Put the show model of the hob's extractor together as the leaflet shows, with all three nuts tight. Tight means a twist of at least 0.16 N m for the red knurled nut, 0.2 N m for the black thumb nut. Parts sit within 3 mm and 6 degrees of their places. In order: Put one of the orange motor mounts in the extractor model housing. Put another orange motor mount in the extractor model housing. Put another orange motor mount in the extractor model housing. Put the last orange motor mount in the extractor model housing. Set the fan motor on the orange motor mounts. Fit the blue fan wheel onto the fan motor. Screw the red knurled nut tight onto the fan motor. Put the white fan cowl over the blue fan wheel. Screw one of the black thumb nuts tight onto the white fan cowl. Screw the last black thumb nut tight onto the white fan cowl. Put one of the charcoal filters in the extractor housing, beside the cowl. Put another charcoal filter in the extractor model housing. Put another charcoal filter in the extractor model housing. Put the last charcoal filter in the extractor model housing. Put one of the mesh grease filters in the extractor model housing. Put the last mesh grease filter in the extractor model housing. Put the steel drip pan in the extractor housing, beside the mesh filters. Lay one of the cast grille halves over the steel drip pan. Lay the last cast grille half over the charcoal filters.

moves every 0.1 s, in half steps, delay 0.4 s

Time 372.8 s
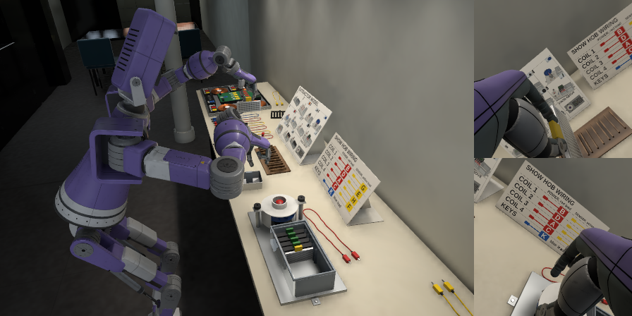C530 R511663528500600500598500518027t515518625i515576626m506544574r490540566e487627449 L504629618501600501400501492012t515472624i516436626m507455563r490457556e414611637

R467550599501506498500e480528604
R468552593501506498500e473528596
R472556581502506501500e471526582
R480556559502506501500 L500500500
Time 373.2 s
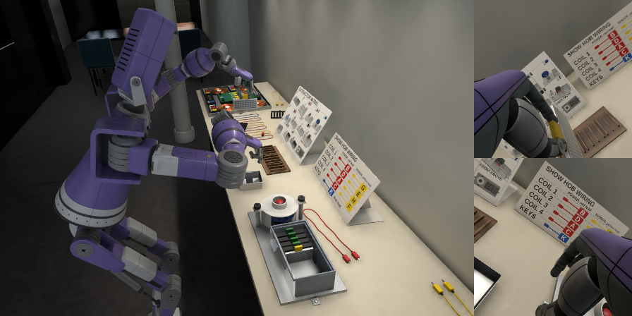C530 R505673548500600500599500514027t515518625i515576626m506544574r490540566e488633470 L501627616500600500400500494012t515472624i516436626m507455563r490457556e413611637

R491548530
R497532510501502498500
R500516500 L500500500t502489497
hold
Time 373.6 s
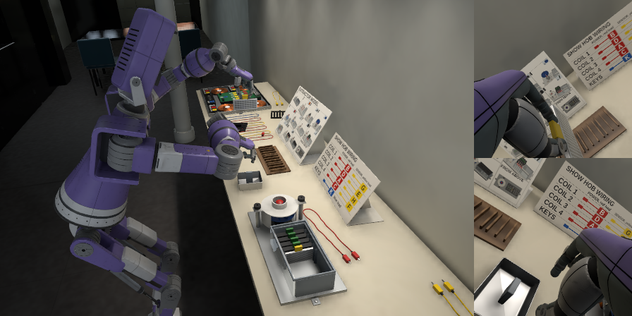C530 R498684567500600500600500509027t515518625i515576626m506544574r490540566e483638489 L501628616500600500400500494012t515472624i516436626m507455563r490457556e413611637

hold
hold
R510508507
R520518514
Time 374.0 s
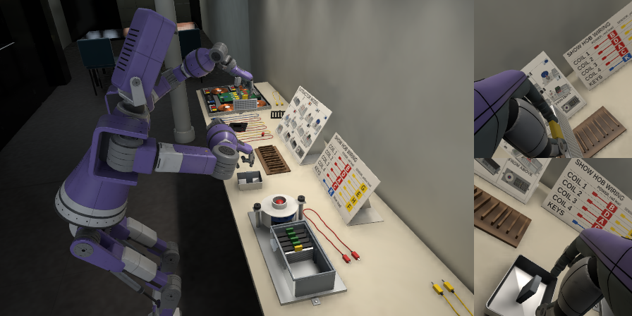C530 R497691571500600500600500507027t515518625i515576626m506544574r490540566e480642494 L501628616500600500400500494012t515472624i516436626m507455563r490457556e413611637

R523528516500498500500
R519532511
R511534505
R503534502
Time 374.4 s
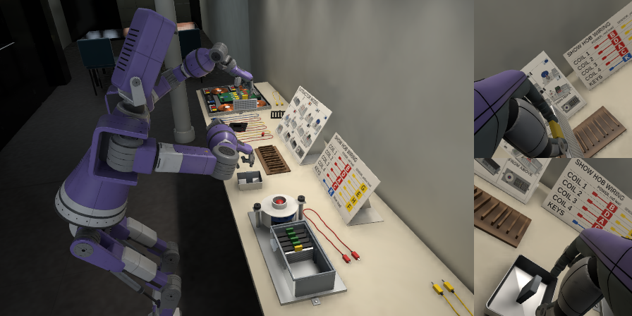C530 R497692571500600500600500507027t515518625i515576626m506544574r490540566e480642494 L501628616500600500400500494012t516472624i516436626m507455563r490457556e413611637

R502530501
R500526500
R500516500
hold
